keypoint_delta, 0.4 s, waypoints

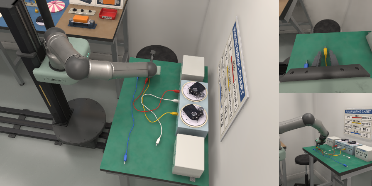R 70 1009 945, 8 73 68, 99 0 -11, 27. Camera 1042, 0 79 61, 100 0 0

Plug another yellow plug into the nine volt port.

R501516513501500501501500500
